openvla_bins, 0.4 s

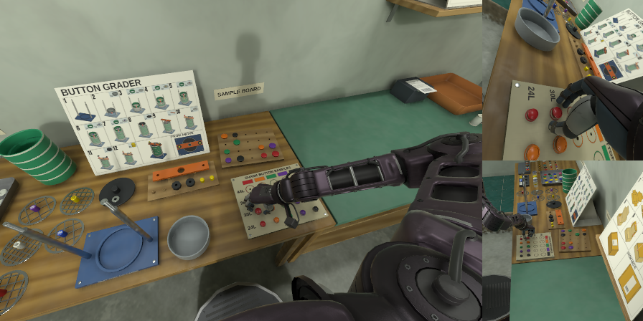R 54 151 594, 0 63 78, -93 -28 23, 31, tips 13 17 104, 20 61 105, 5 62 105, -9 33 54, -19 34 48. Base. Head -20 51. Camera 581, 0 -63 -78

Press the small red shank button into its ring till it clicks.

122 121 123 128 128 128 100 128 128 128 127 128 128 128 128 128 128 128 128 129 128 129 128 128 128 128 128
